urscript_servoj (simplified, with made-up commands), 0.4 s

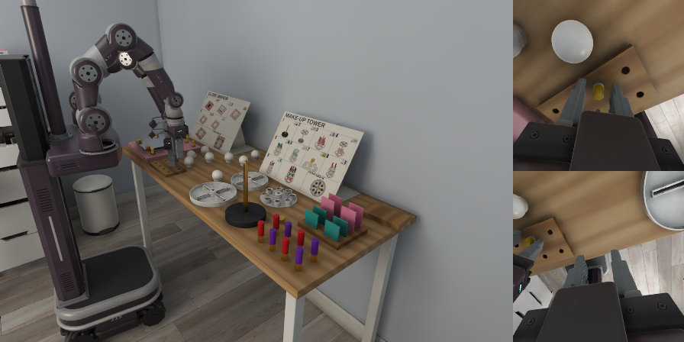R joints -1 2 36 114 0 29 0, 351 -184 130, 0 0 -100, 1 -100 0, 36. L joints -36 29 33 92 0 25 0, 370 -34 36, 0 0 -100, -58 -81 0, 36. Torso joints 628. Base. Camera -4 -1439 600, 46 79 -40, 87 -50 1
right: servoj([-0.0176, 0.0293, 0.6208, 1.9892, 0.0057, 0.4991, 0.0051])
right: rq_move(156)
left: servoj([-0.6211, 0.5136, 0.5827, 1.6076, 0.0062, 0.4394, -0.0049])
left: rq_move(156)
set_torso([0.628])
set_base([0.000, 0.000, 0.0000])

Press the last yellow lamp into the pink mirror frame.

left: servoj([-0.6210, 0.5295, 0.5905, 1.6001, 0.0054, 0.4217, -0.0043])
set_base([0.000, 0.000, 0.0004])
